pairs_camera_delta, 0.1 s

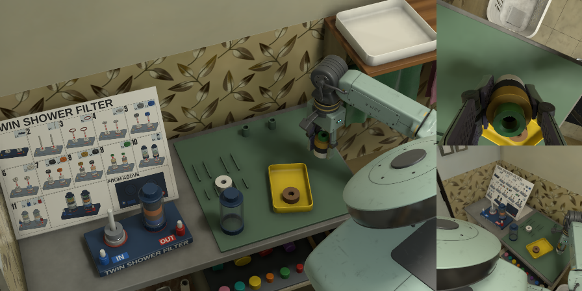R 270 4 1881, 4 70 71, 66 52 -54, 42. Base. Camera 1443, -3 -70 -71

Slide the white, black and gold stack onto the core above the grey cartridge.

position x=-11 y=-33 z=-40 rotation rx=-0.1 ry=-0.1 rz=-0.2 grip=-8 | base forward=+0 left=+0 turn_left=+0.0
